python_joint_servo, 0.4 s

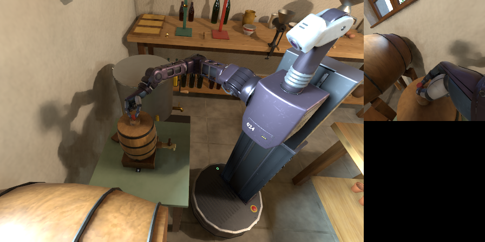R joints -37 71 41 111 94 -37 48, 453 -367 300, 38 73 -57, 88 -47 -2, 3, tips 14 29 104, 13 51 105, 6 38 53, -9 36 47, -18 35 43. Torso joints 657. Base. Camera 606 152 841, -42 -52 -74, -81 58 5
arm.servo_j([-0.649, 1.236, 0.717, 1.930, 1.643, -0.650, 0.843])
arm.gripper.move(0.003)
arm.move_thumb(0.014, 0.029, 0.104)
arm.move_index(0.013, 0.051, 0.105)
arm.move_middle(0.006, 0.038, 0.053)
arm.move_ring(-0.009, 0.036, 0.047)
arm.move_little(-0.018, 0.035, 0.043)
torso.move(0.657)
base.move(0.000, 0.000, 0.000)

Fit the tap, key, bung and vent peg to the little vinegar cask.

arm.servo_j([-0.649, 1.235, 0.707, 1.928, 1.643, -0.645, 0.839])
arm.gripper.move(0.000)
arm.move_thumb(0.013, 0.041, 0.100)
arm.move_index(0.015, 0.040, 0.101)
arm.move_middle(0.006, 0.037, 0.054)
arm.move_ring(-0.009, 0.036, 0.046)
arm.move_little(-0.018, 0.034, 0.043)
